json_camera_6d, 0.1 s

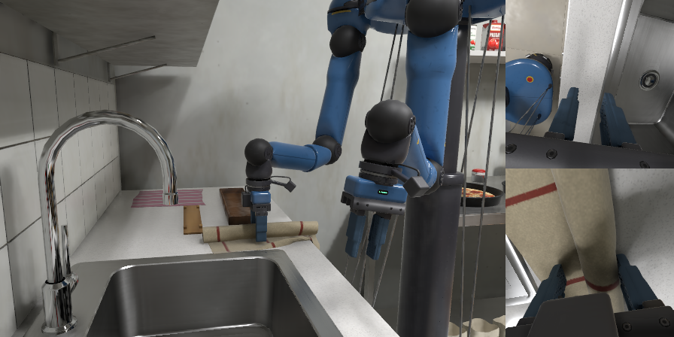R 16 177 1047, 0 99 17, -17 -17 97, 67. L 191 141 657, -17 98 11, -97 -15 -19, 30. Base. Camera 370, 0 -99 -17
{"right": {"position": [0.016, 0.177, 1.047], "rotation": [-0.986, 0.028, -0.165, -0.167, -0.166, 0.972], "gripper": 0.067}, "left": {"position": [0.191, 0.141, 0.657], "rotation": [0.173, 0.140, -0.975, -0.970, -0.147, -0.194], "gripper": 0.030}, "base": [0.000, 0.000, 0.000]}

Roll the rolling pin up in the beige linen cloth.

{"right": {"position": [0.020, 0.164, 1.022], "rotation": [-0.986, 0.028, -0.165, -0.168, -0.165, 0.972], "gripper": 0.066}, "left": {"position": [0.191, 0.141, 0.657], "rotation": [0.173, 0.141, -0.975, -0.970, -0.147, -0.194], "gripper": 0.030}, "base": [0.000, 0.000, 0.000]}
